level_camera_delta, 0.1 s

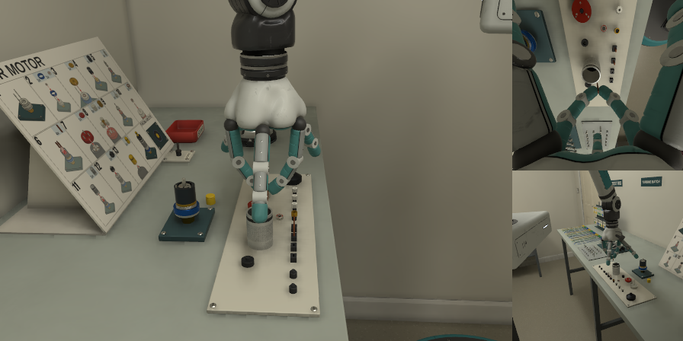R 8 255 557, 0 100 0, 51 0 -86, 150, tips 0 -123 125, 110 -36 130, 5 7 147, -69 95 129, -7 -2 146. Camera 1212, -1 39 92, 100 3 0

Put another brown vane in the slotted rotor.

R483490506500501500497t500500499i502499499m497497498r500500501l505503497
